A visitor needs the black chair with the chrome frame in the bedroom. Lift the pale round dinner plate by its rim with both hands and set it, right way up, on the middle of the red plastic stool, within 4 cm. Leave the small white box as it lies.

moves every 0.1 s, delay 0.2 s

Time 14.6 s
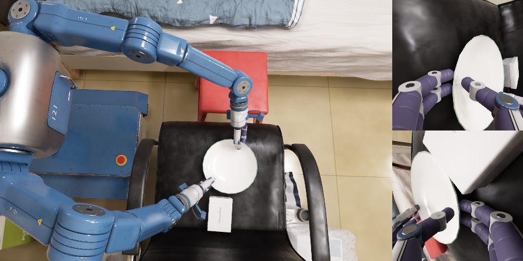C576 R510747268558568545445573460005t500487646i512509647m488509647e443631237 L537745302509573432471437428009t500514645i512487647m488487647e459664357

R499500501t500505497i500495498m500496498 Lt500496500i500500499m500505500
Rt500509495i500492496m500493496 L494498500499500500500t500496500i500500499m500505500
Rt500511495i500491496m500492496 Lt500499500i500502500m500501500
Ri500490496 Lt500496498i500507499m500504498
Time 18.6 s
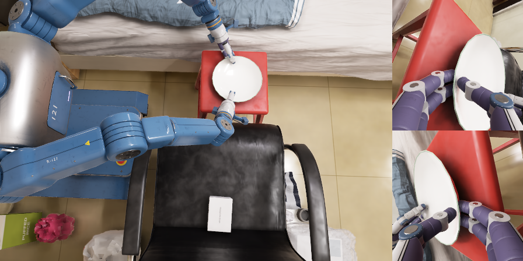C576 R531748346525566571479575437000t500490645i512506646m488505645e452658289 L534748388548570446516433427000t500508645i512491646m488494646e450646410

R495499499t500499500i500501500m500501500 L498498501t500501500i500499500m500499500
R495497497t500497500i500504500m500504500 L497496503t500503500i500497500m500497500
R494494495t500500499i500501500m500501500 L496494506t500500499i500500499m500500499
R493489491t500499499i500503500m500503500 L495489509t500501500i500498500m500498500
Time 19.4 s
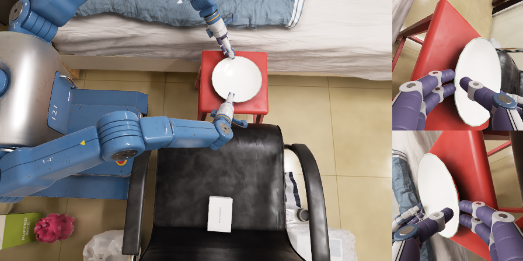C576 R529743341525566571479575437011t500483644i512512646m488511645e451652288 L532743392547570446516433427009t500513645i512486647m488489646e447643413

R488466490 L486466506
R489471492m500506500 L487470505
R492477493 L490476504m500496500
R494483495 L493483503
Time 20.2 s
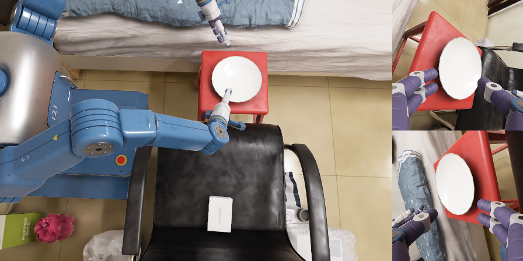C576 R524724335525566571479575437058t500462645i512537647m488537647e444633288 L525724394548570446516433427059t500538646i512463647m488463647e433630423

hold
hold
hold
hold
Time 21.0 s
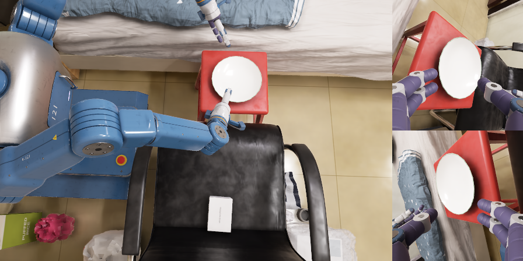C576 R524724335524566571479575437059t500461645i512537647m488537647e444633288 L525724395548570446516433427059t500538646i512462647m488463647e432629423

hold
hold
hold
hold
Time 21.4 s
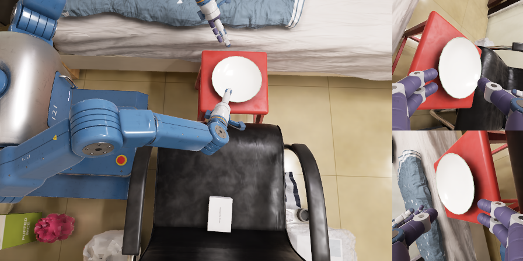C576 R524724335524566571479575437059t500461645i512537647m488537647e444633288 L525724395548570446516433427059t500538646i512462647m488463647e432629423

hold
hold
hold
hold
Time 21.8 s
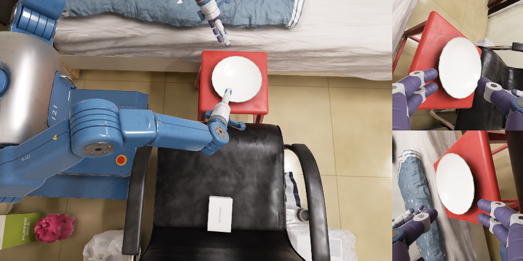C576 R524724335524566571479575437059t500461645i512537647m488537647e444633288 L525724395548570446516433427059t500538646i512462647m488463647e432629423

hold
hold
hold
hold
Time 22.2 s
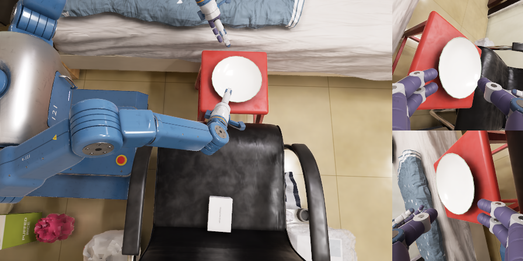C576 R524724335524566571479575437059t500461645i512537647m488537647e444633288 L525724395548570446516433427059t500538646i512462647m488463647e432629423

hold
hold
hold
hold
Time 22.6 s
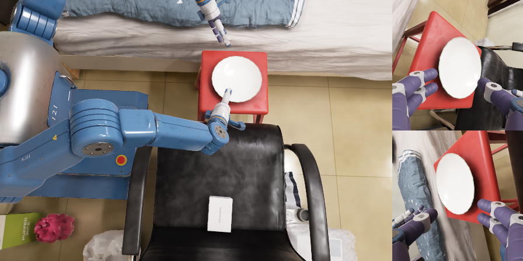C576 R524724335524566571479575437059t500461645i512537647m488537647e444633288 L525724395548570446516433427059t500538646i512462647m488463647e432629423

done
